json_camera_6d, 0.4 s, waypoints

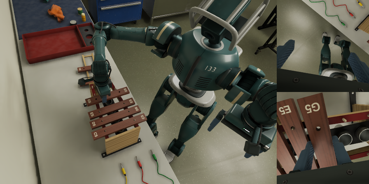R -177 25 943, -10 59 80, -42 -76 50, 37. L 269 142 560, -10 59 80, -76 -57 32, 110. Base. Camera 1029, 10 -59 -80
{"right": {"position": [-0.177, 0.025, 0.943], "rotation": [-0.902, 0.288, -0.323, -0.420, -0.758, 0.499], "gripper": 0.037}, "left": {"position": [0.269, 0.142, 0.560], "rotation": [-0.646, 0.574, -0.503, -0.757, -0.567, 0.324], "gripper": 0.110}, "base": [0.000, 0.000, 0.000]}

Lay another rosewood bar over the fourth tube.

{"right": {"position": [-0.177, 0.037, 0.959], "rotation": [-0.901, 0.285, -0.328, -0.421, -0.757, 0.500], "gripper": 0.028}, "left": {"position": [0.269, 0.142, 0.560], "rotation": [-0.646, 0.574, -0.503, -0.757, -0.567, 0.324], "gripper": 0.110}, "base": [0.000, 0.000, 0.000]}
